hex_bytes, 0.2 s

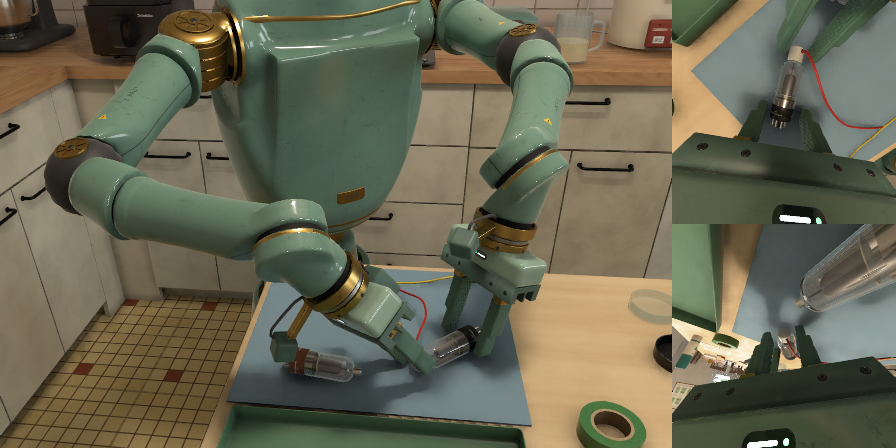R 76 459 505, 61 79 7, -52 34 79, 32. L 148 461 548, -24 96 -15, -54 0 84, 46. Camera 484, -1 49 87, 100 2 0

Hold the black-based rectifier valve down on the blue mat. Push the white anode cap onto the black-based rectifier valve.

8387A46AE800800800AF883C8056A98008008008D4
